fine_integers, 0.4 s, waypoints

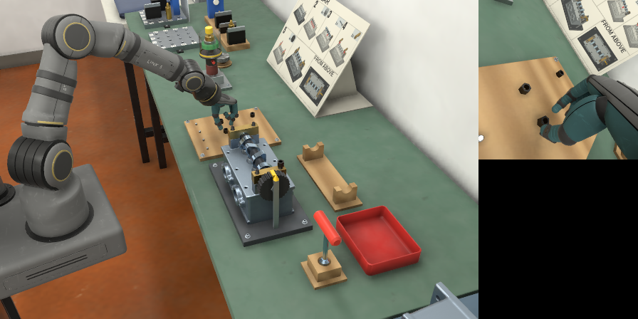R 550 152 32, 0 0 -100, 99 17 0, 13, tips 13 22 105, 13 57 106, 5 36 62. Base. Camera 54 -957 784, 35 73 -59, 89 -46 -4
55014,15163,3234,-20287,-23980,88,1254,1277,2151,10459,1301,5692,10572,529,3638,6239,0,0,0

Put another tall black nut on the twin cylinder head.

55076,15152,1477,-20314,-23915,75,1202,1264,2208,10458,1292,5631,10569,525,3622,6261,0,0,0
